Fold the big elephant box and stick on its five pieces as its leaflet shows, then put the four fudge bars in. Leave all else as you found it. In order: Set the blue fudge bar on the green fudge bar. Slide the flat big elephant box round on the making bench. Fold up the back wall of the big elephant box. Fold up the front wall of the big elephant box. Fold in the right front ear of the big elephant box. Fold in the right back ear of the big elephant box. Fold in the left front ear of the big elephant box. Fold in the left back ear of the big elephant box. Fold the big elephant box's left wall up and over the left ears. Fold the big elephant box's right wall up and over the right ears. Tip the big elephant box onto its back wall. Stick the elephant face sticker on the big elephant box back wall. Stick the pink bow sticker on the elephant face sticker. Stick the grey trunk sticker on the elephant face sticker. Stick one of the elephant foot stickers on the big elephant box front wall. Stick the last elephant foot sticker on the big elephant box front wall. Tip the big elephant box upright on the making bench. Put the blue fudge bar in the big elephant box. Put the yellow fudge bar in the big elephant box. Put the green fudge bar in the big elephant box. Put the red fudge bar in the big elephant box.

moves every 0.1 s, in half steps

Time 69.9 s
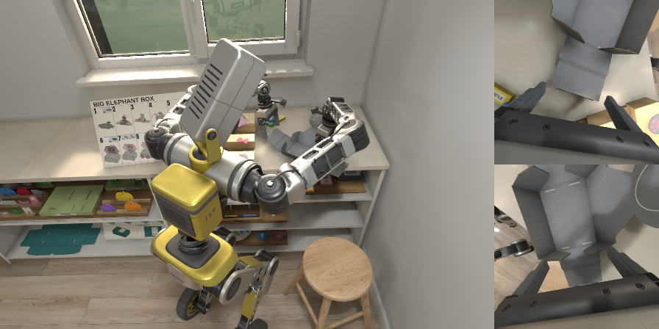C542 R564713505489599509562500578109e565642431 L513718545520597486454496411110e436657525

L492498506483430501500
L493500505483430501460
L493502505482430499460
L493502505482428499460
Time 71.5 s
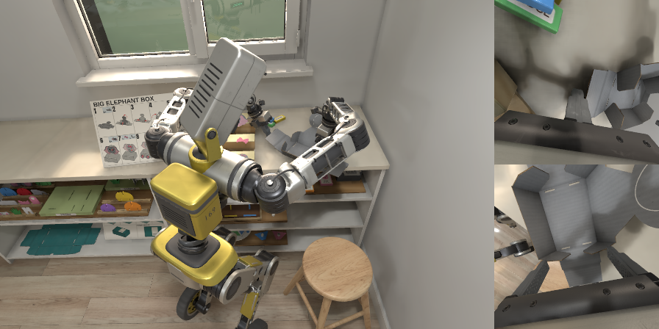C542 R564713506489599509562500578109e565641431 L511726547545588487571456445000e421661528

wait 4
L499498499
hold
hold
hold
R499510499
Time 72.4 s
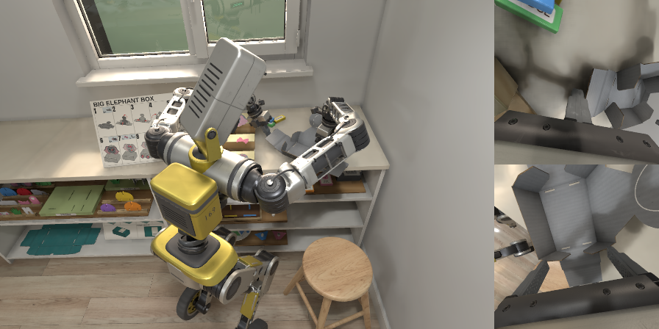C542 R564713506489599509562500578109e565641431 L511726547545589487571456445000e421661528

R497520497
R500524497
R500522500
R500514500
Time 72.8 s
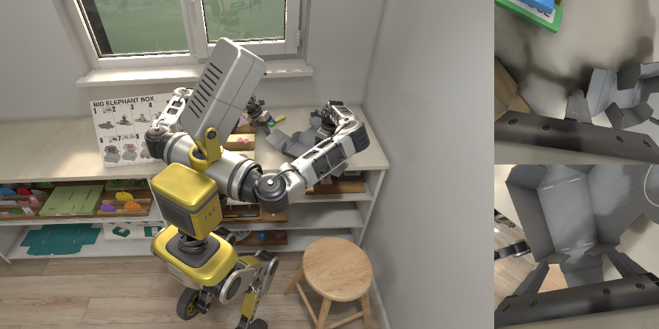C542 R564717505489599509562500578109e566643431 L511726547545589487571456445000e421661528

R497510500500498500484
hold
R499512499500500500484
R499514499
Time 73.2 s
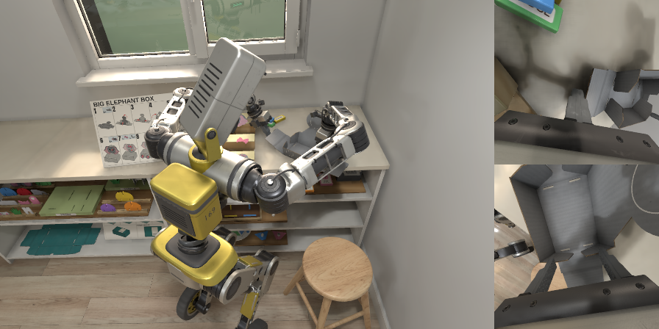C542 R564717505489599509562500578077e566643431 L511726547545589487571456445000e421661528

R499516499500500500485
R499518499
R499516499499500499486
R499518499497500500500
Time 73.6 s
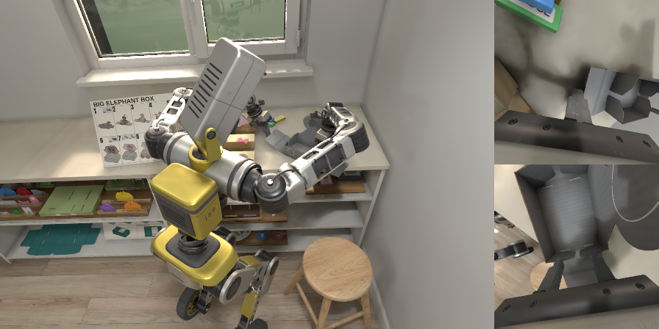C542 R564718505489599509562500578050e566644431 L511726547545589487571456445000e421661528

hold
hold
L515482492493500490510
L529464483484502479506
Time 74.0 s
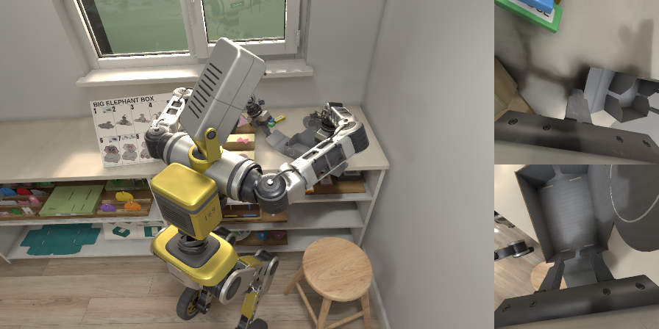C542 R564718505489599509562500578048e566644431 L512725546547587486570453445000e420661528

L535458477478502474500
L536460476476500470500
L543464469475498468500
R499512499 L551472463478500471520
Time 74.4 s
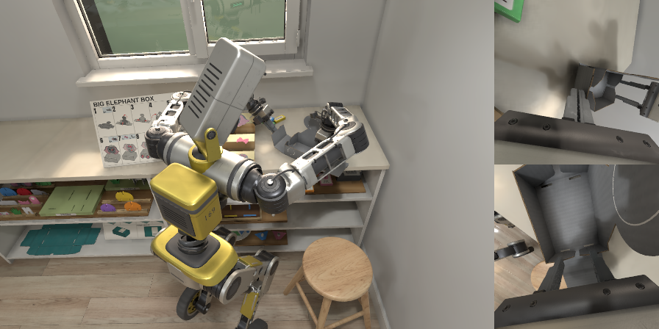C542 R564718505489599509562500578049e566644431 L519716541564572472557431455002e419666528

L556484457485500481500
L558496455493500490524
L552506458500500500500
L544514470505500507500
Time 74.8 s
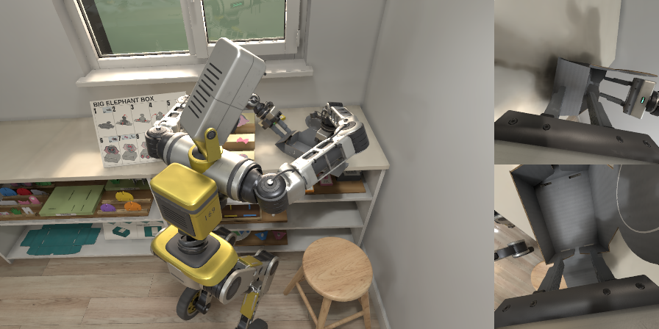C542 R564718505489599509562500578049e566644431 L531714532569564468551424460040e425669527

L539514481513496512500
L532512494523492516500
L523520502532490519500
L516528504535488521500
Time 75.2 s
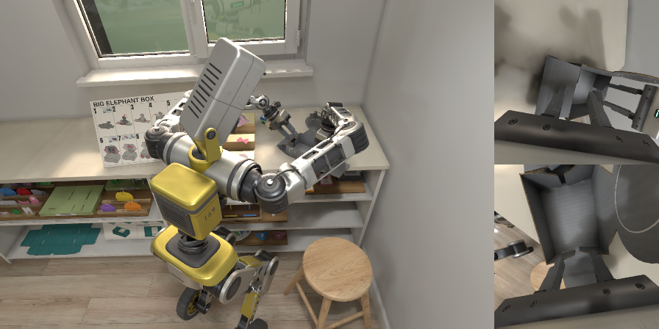C542 R564718505490599509562499578047e566644431 L537716530563575482561437451040e433661526

L512536505538488521500
L512534508538488518500
L510530512539490517500
L510532515540492518496e564460466
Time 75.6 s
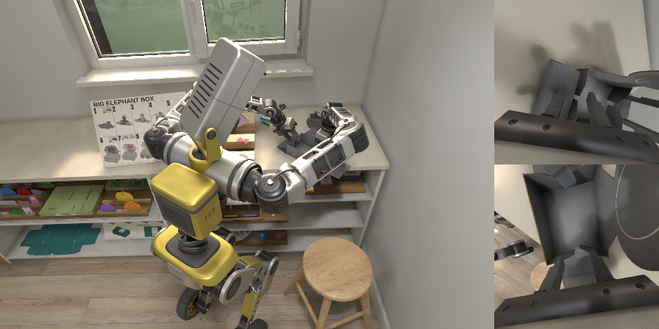C542 R564718505489599509562500578047e566644431 L539722531552585509572462443040e443651522

L509532519540494518500
L508526521540494518485e557490465
L501516523540496518500e544504473
L495510523539498517489e532510480
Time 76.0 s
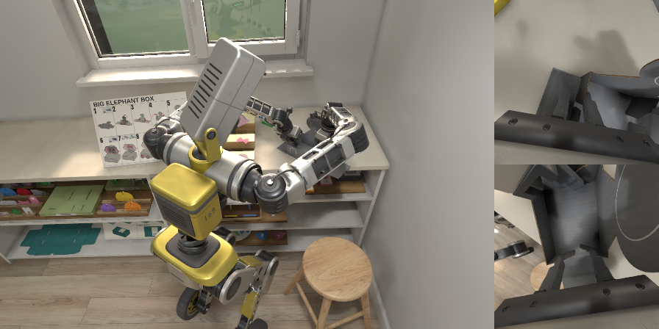C542 R564718505489599509562500578047e566644431 L541727534540584536578490438023e455647515

L492506523532498516500e519506485
L487506520522498512500e512506492
L489504515513498507500e503510500
Le497508503
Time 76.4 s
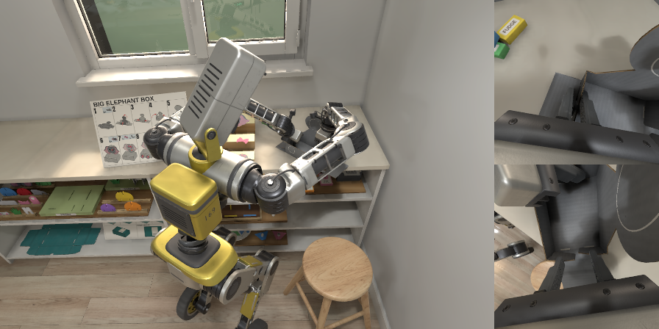C542 R564718506489599509562500578047e566644431 L540726537534580550578506437014e458648513

L493506507
hold
hold
L519506518499510501500
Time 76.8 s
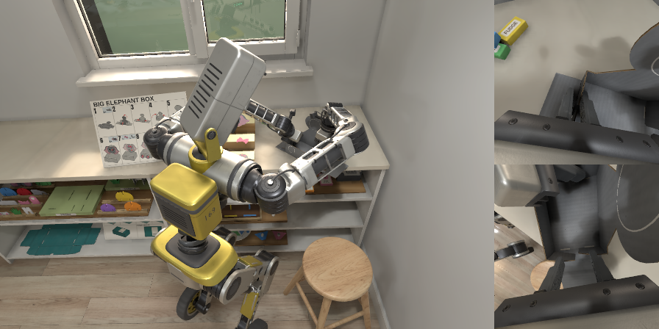C542 R564718506489599509562500578047e566644431 L540726537534579550577507437014e458648513

L539506528499520501500
L532504524499516501500
L509504511
hold
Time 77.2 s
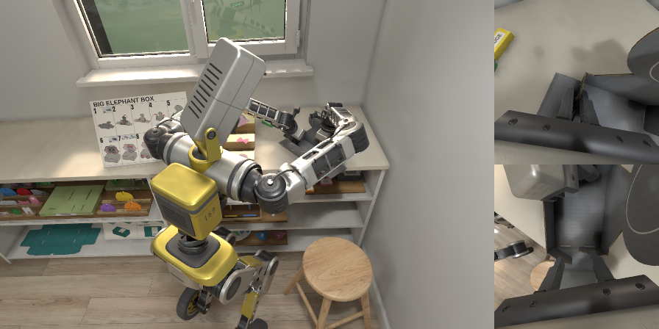C542 R564718506489599509563500578048e566644431 L545726541538580547571507430013e459652513

hold
hold
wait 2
L518504513500516500500
L533502523500528500500
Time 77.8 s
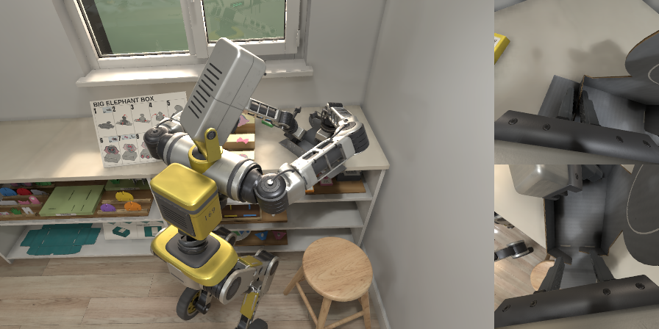C542 R564718505489599509563499578048e566644431 L548726542542580544566507425013e459653513

L525504520500522500500
L507504510
L499504504
hold
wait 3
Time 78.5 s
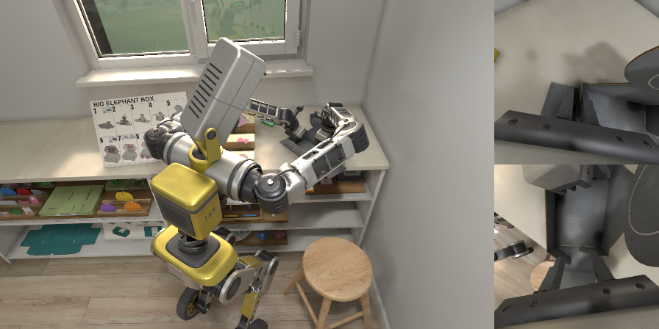C542 R564718506489599509563499578048e566644431 L550726544545579541561507421013e459655513

L499510501499504501500
L497516500499508501500
L496522502500506500500
L496530502
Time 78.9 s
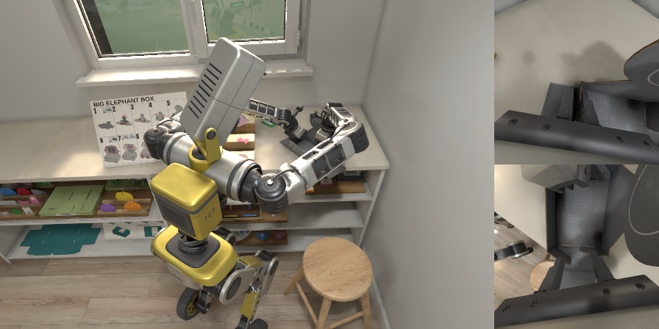C542 R564718505490599510563499578048e566644431 L550727544547579540557507418014e458656514

L496538504
L496542504
L496542504
hold
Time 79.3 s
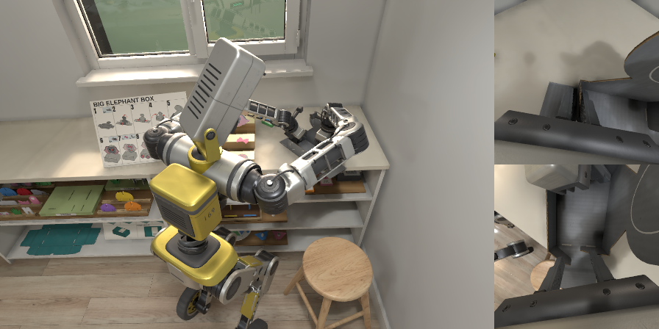C542 R564718505489599509562499578048e566644431 L550728544547578540558507419015e459656513

hold
L495538506
L495536506
L495524506
L496512504496500504500
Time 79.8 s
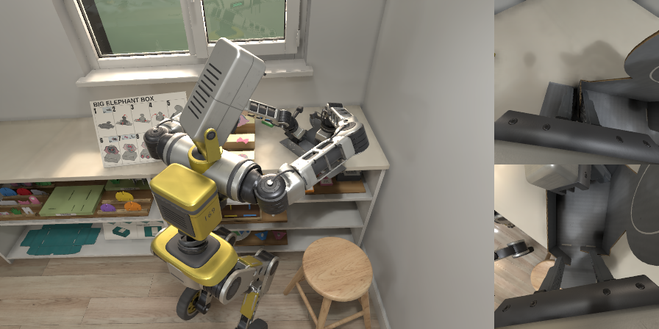C542 R564718505489599509562500578047e566644431 L550728544547578540557507418014e459656513

L496502504
L496496504
L496496504
L496498504
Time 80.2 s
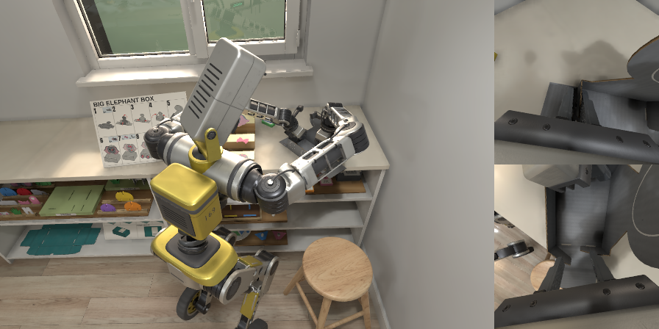C542 R564718505489599509562500578048e566644431 L550727544546580539557507418014e458656514

L496506504
L497512503
L497520503
L496528504
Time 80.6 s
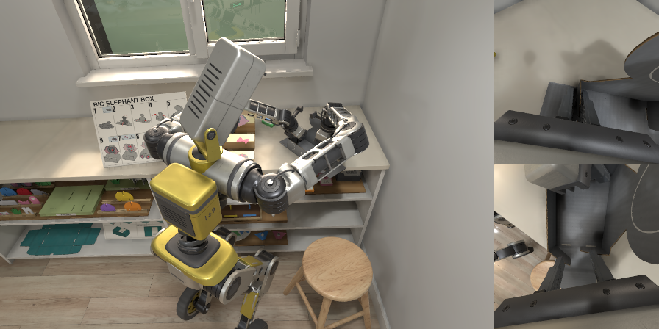C542 R564718505489599509562500578048e566644431 L550728544546579540557507418014e458656514

L496536504
L496544504
L496546504
hold
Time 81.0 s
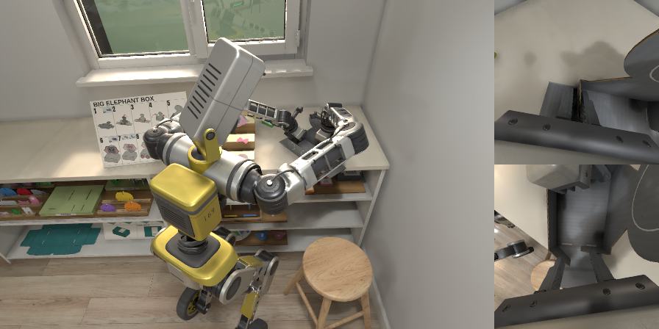C542 R563718505489599509562500578048e566644431 L550728544547578541558508419014e459657513

hold
L497520500
L497498497496502504486
L498494496
hold
